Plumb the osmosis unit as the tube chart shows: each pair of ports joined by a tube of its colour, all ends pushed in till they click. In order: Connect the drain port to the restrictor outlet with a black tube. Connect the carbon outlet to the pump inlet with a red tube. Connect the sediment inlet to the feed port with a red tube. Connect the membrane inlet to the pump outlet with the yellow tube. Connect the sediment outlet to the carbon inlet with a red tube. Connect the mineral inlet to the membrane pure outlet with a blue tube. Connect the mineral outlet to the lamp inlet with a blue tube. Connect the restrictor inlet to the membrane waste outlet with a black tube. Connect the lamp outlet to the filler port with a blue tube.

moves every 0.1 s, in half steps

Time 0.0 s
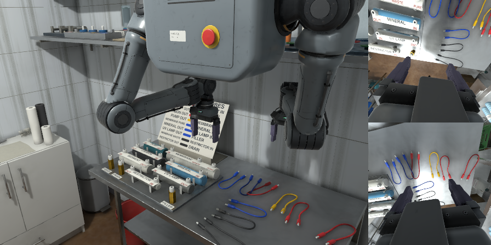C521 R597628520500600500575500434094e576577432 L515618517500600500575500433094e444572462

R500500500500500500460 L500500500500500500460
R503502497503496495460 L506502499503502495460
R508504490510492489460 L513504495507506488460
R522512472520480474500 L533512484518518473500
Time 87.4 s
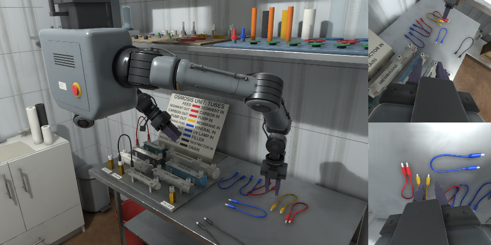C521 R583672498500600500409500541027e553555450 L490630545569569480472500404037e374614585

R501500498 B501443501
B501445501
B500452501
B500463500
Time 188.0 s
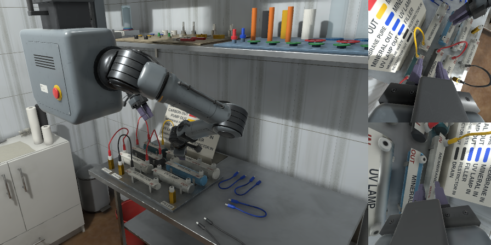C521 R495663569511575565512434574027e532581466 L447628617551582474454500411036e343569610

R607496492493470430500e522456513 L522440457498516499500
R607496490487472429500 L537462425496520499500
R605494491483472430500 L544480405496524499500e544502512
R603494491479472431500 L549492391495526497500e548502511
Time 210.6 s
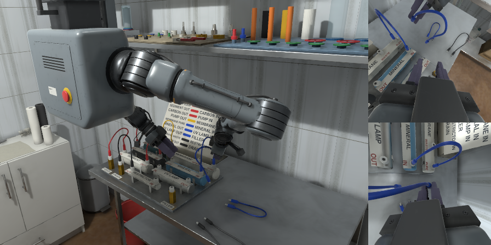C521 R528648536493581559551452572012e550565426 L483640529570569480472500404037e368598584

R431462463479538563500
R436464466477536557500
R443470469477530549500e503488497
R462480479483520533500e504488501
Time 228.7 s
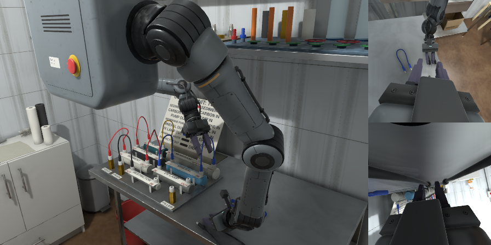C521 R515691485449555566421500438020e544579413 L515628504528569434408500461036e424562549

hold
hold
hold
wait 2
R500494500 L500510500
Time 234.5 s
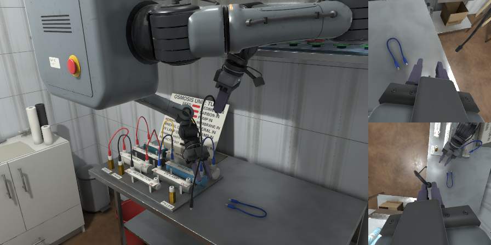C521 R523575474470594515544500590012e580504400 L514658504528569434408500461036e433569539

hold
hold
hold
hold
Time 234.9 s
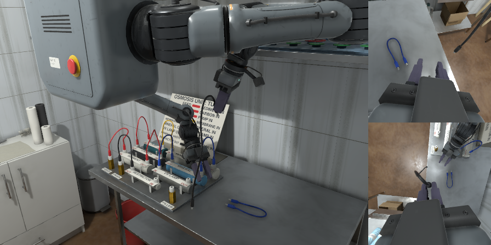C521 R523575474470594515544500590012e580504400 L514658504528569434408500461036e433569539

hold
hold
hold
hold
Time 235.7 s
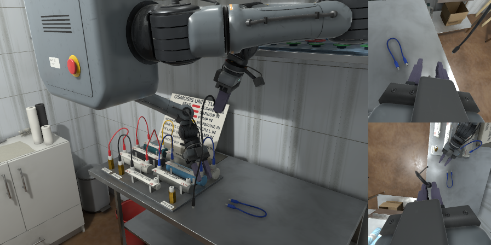C521 R523575474470594515544500590012e580504400 L514658504528569434408500461036e433569539

hold
hold
hold
hold
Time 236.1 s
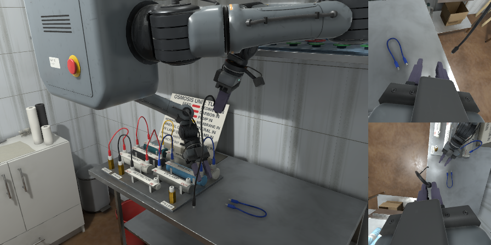C521 R523575474470594515544500590012e580504400 L514658504528569434408500461036e433569539

hold
hold
hold
hold
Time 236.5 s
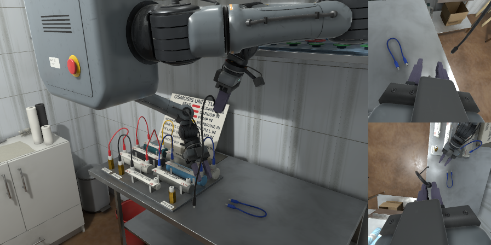C521 R523575474470594515544500590012e580504400 L514658504528569434408500461036e433569539

hold
hold
hold
L497502495502502501500
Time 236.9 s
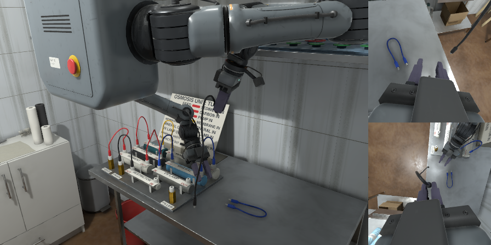C521 R523575474470594515544500590012e580504400 L514658504528569434408500461036e433569539

L492502483505504503500
L481506464509510504500
L468510446516514506500
L462514431519518510500
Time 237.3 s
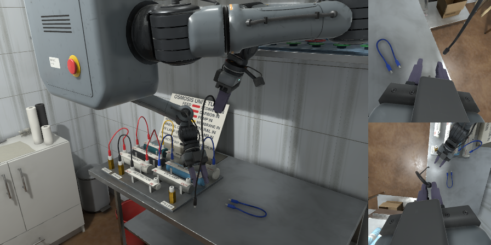C521 R523575474469594515544500590012e580504400 L509659495520576438405499468036e431570538

L460518423519520512500
L469522432517518510500
L476526446512514507500
L487524464
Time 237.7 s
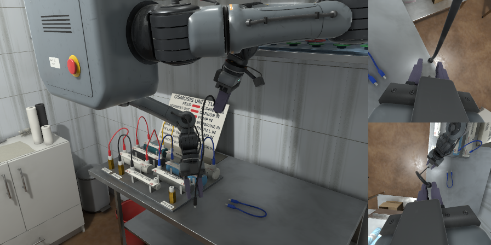C521 R523575474470594515544500590012e580504400 L503664481508583445402496480036e433572534

L497520478502502501464
L500514492
L503508495
hold
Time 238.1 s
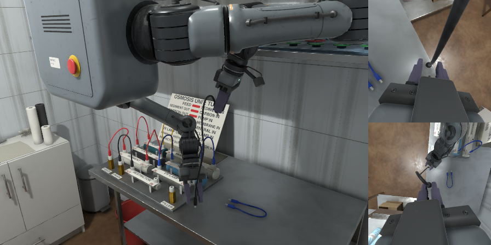C521 R523575474470594515544500590012e580504400 L503667479507584446402496480034e434574532

hold
hold
hold
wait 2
R499502502 L499494502
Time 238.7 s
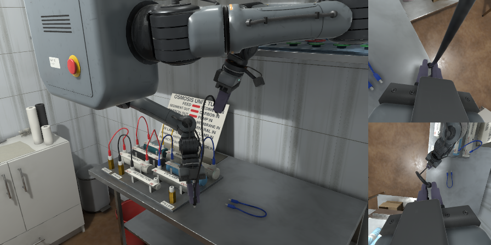C521 R523575474470594515544500590012e580504400 L503667479507584446402496480013e434574532

R497506505 L497482505
R491518513 L495458514
R480528519500502502500 L494434526498498500500
R454532530503506503500 L490418552498494499500
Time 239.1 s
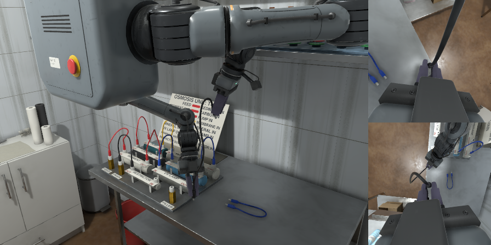C521 R521578477469594515545501589012e580506404 L502658482508584446402496479013e431571537

R423536540508510506500 L488410575500488498500
R397540548509512510500 L485408598500482498500
R381544552509514512500e482548593 L486414609497480497500e436450559
R374560556512516514500e469562600 L486432617495480497500
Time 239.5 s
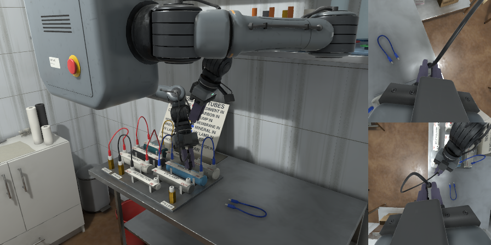C521 R500587487465591523552499585012e578515421 L499639502517583447405498467013e417562550

R372582557512516514500 L486452619495478497500
R370604557510514514500 L486472619497478497500
R370616559510514514500 L485486621497478497500
R372624558510514514500e416626554 L487494623497480495500
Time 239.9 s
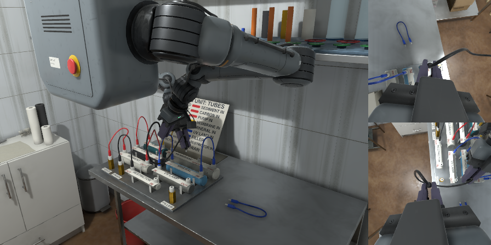C521 R471609499458585533562499579012e565539441 L496631529527581448412499452013e407555556

R375622554507512511500e406614546 L486498617497484497500
R388610546506508507500e403592542 L487510606498490499500
R404590538 L490520591
R440558523 L496522557
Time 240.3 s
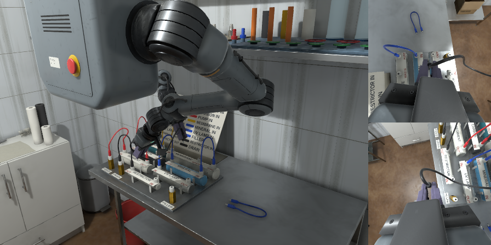C521 R446632510456581539566500575012e545559450 L493633552533579449416499446013e408551559

R470530512 L499516529
R493512504 L502510510502498500500
R498504500
L498500499500500500500
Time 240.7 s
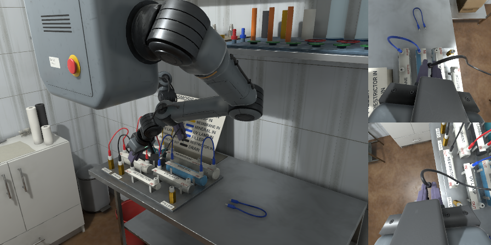C521 R442636511456581539566500575012e540562452 L493635556533580450417500445013e410551559

hold
hold
hold
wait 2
R500498500e503504503 Le497506503
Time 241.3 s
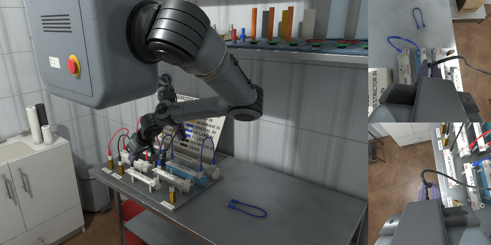C521 R442636511456581539566500575012e540562452 L492635556533580450416500445013e410551559

Re505510505 Le493510506
Re505514505 L500498500e491514506
Re505514505 Le491516504
Re505516505 Le491518504
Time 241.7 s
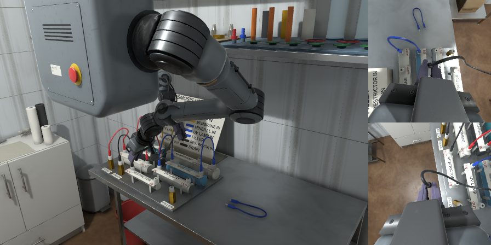C521 R442636511456581539566500575012e541564453 L493635556533580450416500445013e408553560

Re506520507 Le491520506
Re506522507 Le489522507
Re506522509 Le489524507
R500498500e506522509 Le491524506
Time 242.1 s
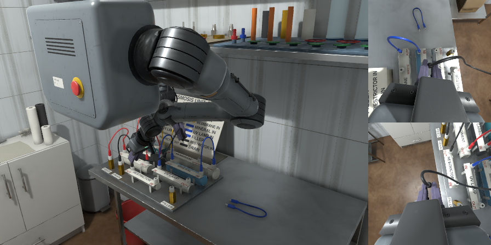C521 R442636511456581539566500575012e543569454 L492635556533580450416500445013e406558561

Re504522509 Le491524506
Re505522511 Le493524506
Re503522512 Le493526506
Re503522512 Le493526506
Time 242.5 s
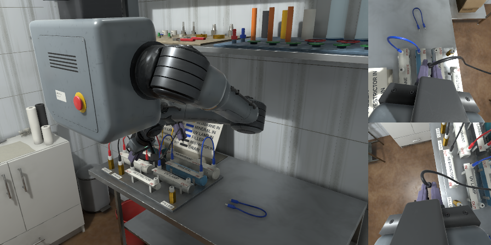C521 R442636511456581539566500575012e544574456 L492635556533580450416500445013e404564562

Re503522512 Le493524506
Re503520512 Le495526505
Re501520512 Le495526505
Re501518514 Le495524505
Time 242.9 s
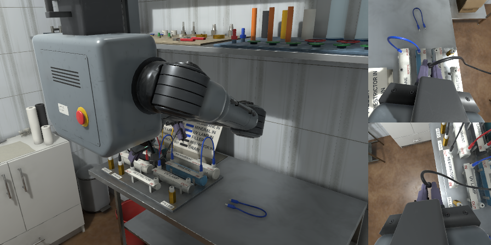C521 R442636511456581539566500575012e544579459 L493635556533580450416500445013e403570564

Re501518514 Le497524505
Re501518514 Le497524505
R500502500e501514512 Le499522504
Re500510508 L500500500e499516502
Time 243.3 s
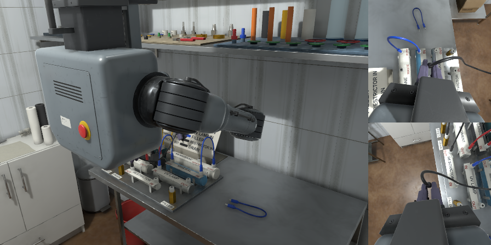C521 R442636511456581539566500575012e544582462 L492635556533580450416500445013e402575565

Re500508506 Le500510502
L500502500
R500502500
hold
hold
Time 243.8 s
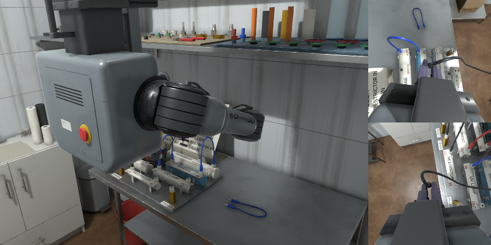C521 R442636511456581539566500575012e544583463 L492635556533580450416500445013e402576565

hold
hold
B507501500
B521501500
B536501500
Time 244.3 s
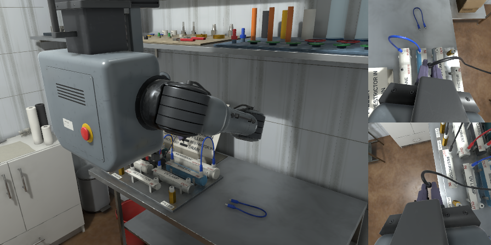C521 R444636513456581539566500575012e546583466 L494636558533580449416500445013e404576568

B547501500
B551501500
B548501501
B537501501
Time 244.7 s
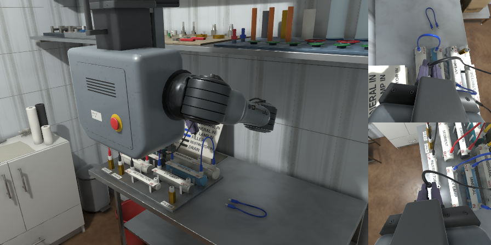C521 R458636530456581539566500575012e560583482 L509635575533580450416500445013e418576584

B521501500
hold
hold
hold
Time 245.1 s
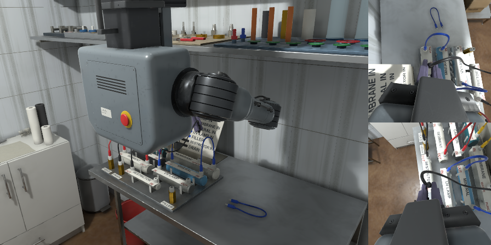C521 R461636534456581539566500575012e564583486 L512635579533580450416500445013e421576588

hold
hold
hold
hold
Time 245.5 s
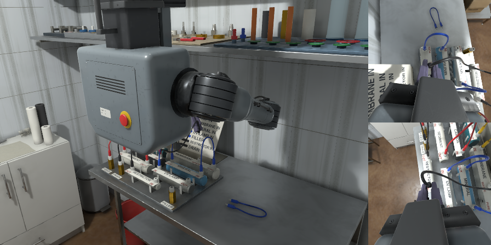C521 R461636534456581539566500575012e564583486 L512635579533580450416500445013e421576588

R500508500 L500508500
R500520500 L500520500e500500500
R500544500 L500546498e500496502
R502568500 L502570500e504498501
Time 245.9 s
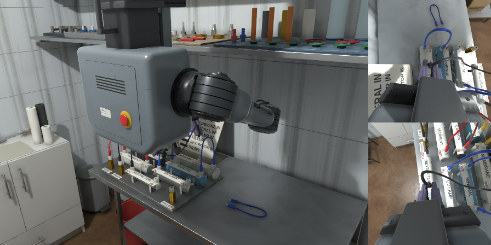C521 R461643534456581539566500575012e563586484 L512643579533580449416500445013e421576588

R501586498 L500586500e511516495
R501592498 L502590500e516530490
R502578500 L500578498
R502556500 L500558500
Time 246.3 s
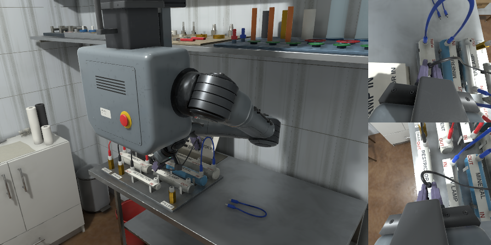C521 R462661534456581539566500575012e563596478 L512660579533580449416500445013e424581586

R500536500 L500538502
R500524500 L500524502
R500514500 L500514500
R500508500 L500508500
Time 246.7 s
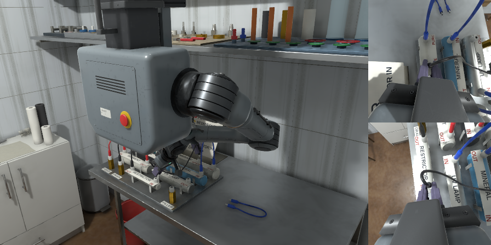C521 R462666534456581539566500575012e562598476 L512665579533580450416500445013e426583585

hold
hold
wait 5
R500500498
L502502500502500501500
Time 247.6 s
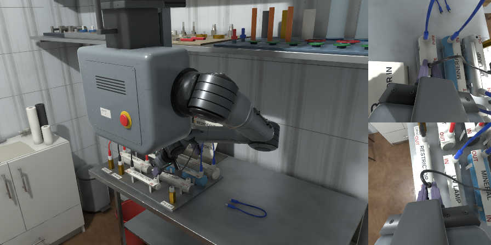C521 R462666534456581539566500575012e562599476 L512665579533580450416500445013e426583585

R500508500 L502510500
R500516500 L502518500
R500526498 L498526499
R501532498e495506497 L498532499
